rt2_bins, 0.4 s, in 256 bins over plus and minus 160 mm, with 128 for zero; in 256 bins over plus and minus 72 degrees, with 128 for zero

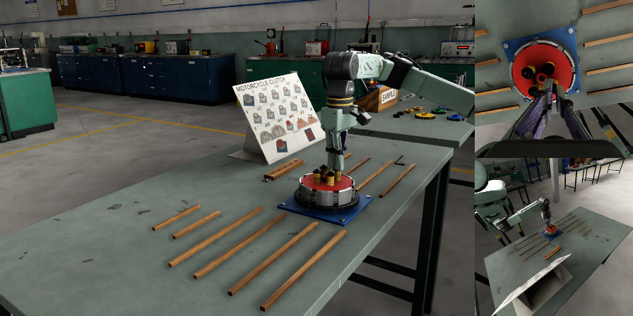R 449 474 117, 0 0 -100, 6 -100 0, 5. Base. Camera -206 1265 468, 77 -55 -31, -59 -80 -4

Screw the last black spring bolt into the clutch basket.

0 127 128 128 128 128 48 219 128 128 128
